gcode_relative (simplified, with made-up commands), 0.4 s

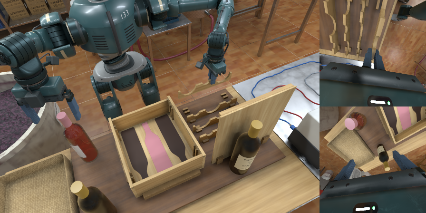R 482 -262 417, 12 -5 -99, 35 94 0, 110. L 354 344 175, 1 -1 -100, -100 1 -1, 8. Base. Camera 948 -95 876, -61 18 -77, 39 92 -9

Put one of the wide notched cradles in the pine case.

T2 G91 G1 X2.9 Y-78.9 Z16.2 A-1.1 B0.1 C0.0 S0.0
